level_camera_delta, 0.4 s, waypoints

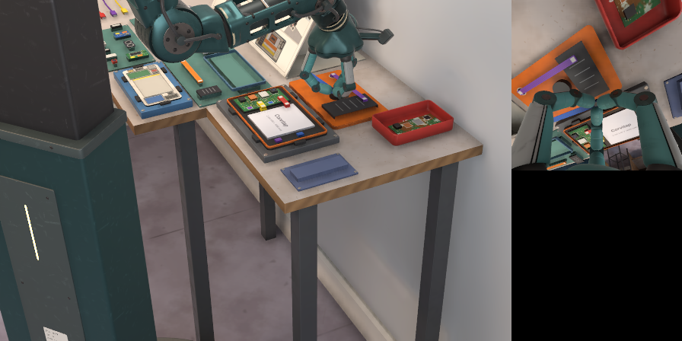R 119 787 1419, 0 100 0, -59 0 -81, 7, tips 0 -12 136, 8 5 135, -11 6 136. Base. Camera 836, -2 56 83, 100 4 0

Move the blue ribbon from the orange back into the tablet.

R460480450500500500493t500506496i495497496m507494494 B500500500
